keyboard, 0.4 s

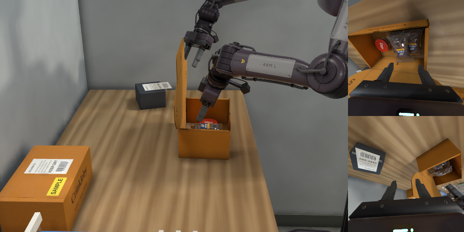R 50 516 1602, -40 80 -46, 74 -2 -68, 52. L 88 570 1263, -28 90 33, -35 22 -91, 67. Base. Camera 1501, -1 42 91, 100 2 0

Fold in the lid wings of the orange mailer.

R> r1 s1 L> a25 r29 s107 i3 e19 j9 x7
